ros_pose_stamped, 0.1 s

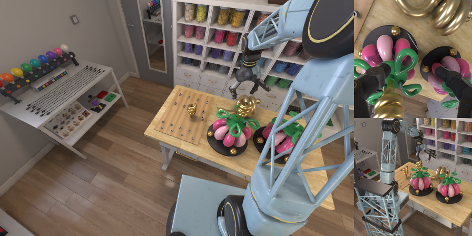R 663 -22 322, -1 -22 -98, 39 -90 19, 79, tips 0 -52 176, 30 124 157, 0 50 178, -30 123 159. Base. Camera 13 220 848, 59 14 -79, 22 -97 0
pose: {position: {x: 0.6633, y: -0.0222, z: 0.3224}, orientation: {x: 0.975, y: 0.196, z: -0.027, w: 0.105}}
gripper: {position: 0.0786}
thumb: {thumb_x: 0.0000, thumb_y: -0.0519, thumb_z: 0.1762}
index: {index_x: 0.0303, index_y: 0.1244, index_z: 0.1571}
middle: {middle_x: 0.0000, middle_y: 0.0500, middle_z: 0.1783}
ring: {ring_x: -0.0303, ring_y: 0.1227, ring_z: 0.1588}
base: {forward: 0.0000, left: 0.0000, turn_left: 0.000}

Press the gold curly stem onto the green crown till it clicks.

pose: {position: {x: 0.6689, y: 0.0450, z: 0.3083}, orientation: {x: 0.983, y: 0.146, z: -0.050, w: 0.104}}
gripper: {position: 0.0796}
thumb: {thumb_x: 0.0000, thumb_y: -0.0524, thumb_z: 0.1762}
index: {index_x: 0.0303, index_y: 0.1243, index_z: 0.1572}
middle: {middle_x: 0.0000, middle_y: 0.0509, middle_z: 0.1784}
ring: {ring_x: -0.0303, ring_y: 0.1251, ring_z: 0.1565}
